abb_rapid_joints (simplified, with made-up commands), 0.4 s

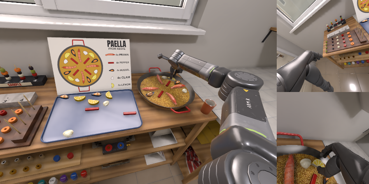R joints 103 75 -101 68 50 -66 74, 514 -715 59, 5 -14 -99, 35 -93 15, 35, tips 14 22 124, 24 70 125, 6 73 126, -11 43 56, -22 42 51. L joints 75 76 -27 112 80 -97 28, 444 398 241, 0 0 -100, -100 0 0, 96, tips 15 12 123, 21 -106 124, 4 -106 125, -13 -107 122, -28 -104 102. Torso joints 190. Base. Head -39 34. Camera 139 -57 482, 56 -52 -65, -62 -78 10
T_ROB_R: MoveAbsJ [103.4,75.1,-101.3,67.7,49.9,-65.8,73.8], v10, fine, tool0;
T_ROB_R: g_MoveTo 34.6;
T_ROB_R: Set_thumb [14.1,22.3,124.2];
T_ROB_R: Set_index [23.8,70.4,125.2];
T_ROB_R: Set_middle [5.8,73.4,125.7];
T_ROB_R: Set_ring [-10.5,43.3,55.6];
T_ROB_R: Set_little [-22.0,41.6,50.7];
T_ROB_L: MoveAbsJ [75.2,76.1,-27.1,112.2,80.1,-97.5,28.2], v10, fine, tool0;
T_ROB_L: g_MoveTo 96.0;
T_ROB_L: Set_thumb [15.1,12.0,123.1];
T_ROB_L: Set_index [21.1,-105.7,124.2];
T_ROB_L: Set_middle [4.0,-106.2,125.3];
T_ROB_L: Set_ring [-12.5,-106.9,121.5];
T_ROB_L: Set_little [-28.1,-104.4,102.2];
Set_torso [190.1];
Set_base [0.0,0.0,0.0];
Set_head [-38.8,33.6];

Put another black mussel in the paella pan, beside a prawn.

T_ROB_R: MoveAbsJ [106.4,73.7,-97.5,72.9,53.7,-75.4,71.3], v150, fine, tool0;
T_ROB_R: g_MoveTo 37.5;
T_ROB_R: Set_thumb [15.1,20.3,124.2];
T_ROB_R: Set_index [23.8,72.4,125.2];
T_ROB_R: Set_middle [5.8,73.4,124.7];
T_ROB_R: Set_ring [-10.4,39.9,64.2];
T_ROB_R: Set_little [-21.0,38.3,56.7];
T_ROB_L: MoveAbsJ [75.2,76.2,-27.1,112.2,80.1,-97.4,28.2], v10, fine, tool0;
Set_base [-0.2,-0.1,0.0];
Set_head [-38.7,33.6];
